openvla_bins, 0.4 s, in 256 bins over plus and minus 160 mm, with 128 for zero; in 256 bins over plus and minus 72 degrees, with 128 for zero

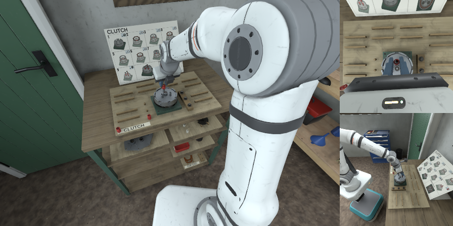R -30 -143 708, -18 28 94, 92 -29 26, 17. Camera 569, 0 -66 -76

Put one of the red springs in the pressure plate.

128 130 130 128 128 128 27
